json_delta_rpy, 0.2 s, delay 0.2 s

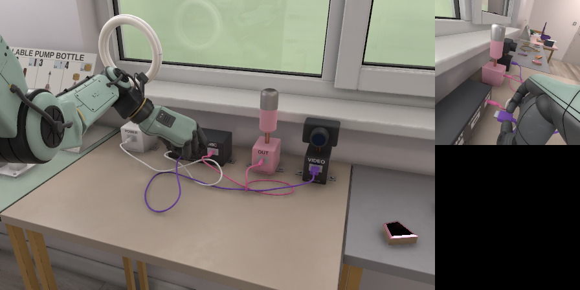R 400 542 67, 24 35 -90, 84 -54 2, 6, tips 22 38 128, 24 72 130, 8 54 76, -13 51 67. Base. Camera 313 -322 514, 17 88 -44, 98 -19 -1

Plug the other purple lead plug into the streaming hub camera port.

{"arm": {"position": {"x": 2.1, "y": 5.2, "z": -0.3}, "grip": 0.00, "thumb": {"thumb_x": 0.1, "thumb_y": 1.1, "thumb_z": -0.9}, "index": {"index_x": 1.0, "index_y": -1.0, "index_z": -0.1}}}
